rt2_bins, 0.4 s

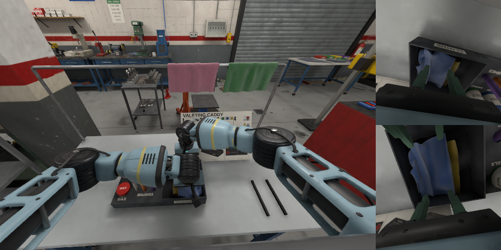R 492 -21 897, -9 -1 -100, -1 100 -1, 46. L 370 -20 902, 22 0 -98, -1 100 0, 44. Base. Camera 99 -4 1454, 79 -4 -62, -5 -100 0

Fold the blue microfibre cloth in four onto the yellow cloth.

0 128 131 131 128 128 128 148 128 131 131 128 128 128 147 128 128 128
